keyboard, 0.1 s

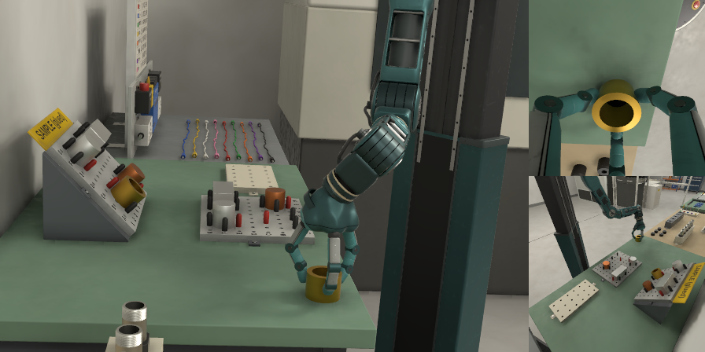R 129 467 1175, 0 100 0, 92 0 -39, 51, tips 0 -34 152, 30 17 152, -29 16 151. Base. Camera 499, 1 24 97, 100 -6 0

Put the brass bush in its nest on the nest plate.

> r7 x15 index 1 0 0
